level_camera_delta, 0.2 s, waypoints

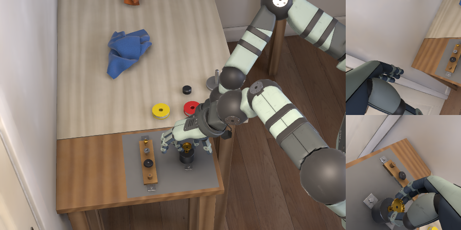R 18 1267 959, 0 100 0, -99 0 -13, 23, tips 13 21 105, 20 56 105, 5 57 105, -9 35 51. L 16 1009 761, 0 100 0, 97 0 -24, 81, tips 13 10 103, 18 -89 104, 3 -89 105, -11 -90 102. Base. Camera 1327, -1 76 65, 100 2 0

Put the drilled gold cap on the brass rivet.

R499501501500500500485t500505499i500497499m500498499r500500500 L500500500
